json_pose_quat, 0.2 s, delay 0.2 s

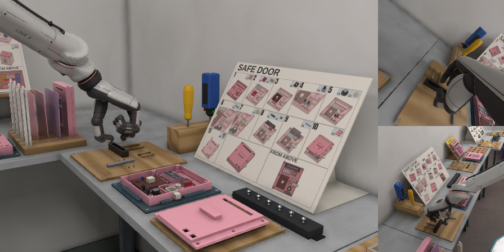R 592 -335 32, 0 1 -100, 53 -85 -1, 8, tips 25 45 154, 25 88 156, 9 62 106, -14 57 94, -30 56 84. Base. Camera -509 -517 362, 97 -2 -25, -2 -100 1
{"arm": {"position": [0.592, -0.335, 0.032], "rotation": [0.003, -0.961, -0.278, -0.002], "gripper": 0.008, "thumb": [0.025, 0.045, 0.154], "index": [0.025, 0.088, 0.156], "middle": [0.009, 0.062, 0.106], "ring": [-0.014, 0.057, 0.094], "little": [-0.030, 0.056, 0.084]}, "base": [0.000, 0.000, 0.000]}

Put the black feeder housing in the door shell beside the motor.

{"arm": {"position": [0.599, -0.334, 0.014], "rotation": [0.003, -0.961, -0.278, -0.003], "thumb": [0.025, 0.044, 0.154], "index": [0.025, 0.088, 0.157], "middle": [0.008, 0.062, 0.106], "ring": [-0.014, 0.056, 0.094]}}
